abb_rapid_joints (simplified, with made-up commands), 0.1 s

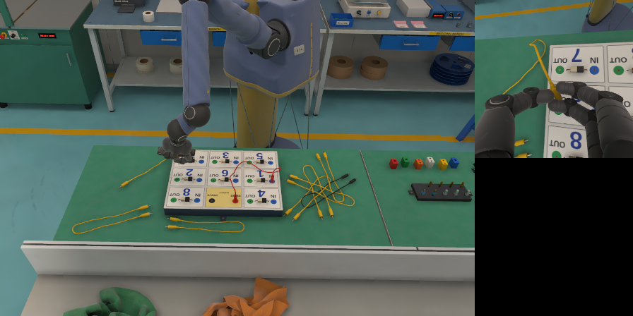R joints -3 132 -53 96 -62 46 34, 205 -904 124, -40 19 -90, 71 68 -18, 0, tips 0 -11 158, 15 12 160, -15 1 155. Torso joints 554. Base. Camera 1166 -1551 1194, -50 53 -68, 71 70 2
MoveAbsJ [-3.4,131.6,-53.1,96.3,-62.1,45.6,34.4], v10, fine, tool0;
g_MoveTo 0.0;
Set_thumb [0.0,-11.3,158.4];
Set_index [15.2,12.2,160.4];
Set_middle [-15.2,1.2,155.4];
Set_torso [553.7];
Set_base [0.0,0.0,0.0];

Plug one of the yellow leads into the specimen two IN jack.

MoveAbsJ [-11.3,131.1,-46.7,95.1,-66.3,49.3,33.8], v400, fine, tool0;
Set_thumb [0.0,2.1,149.3];
Set_index [15.2,-4.7,151.1];
Set_middle [-15.2,-1.8,153.8];
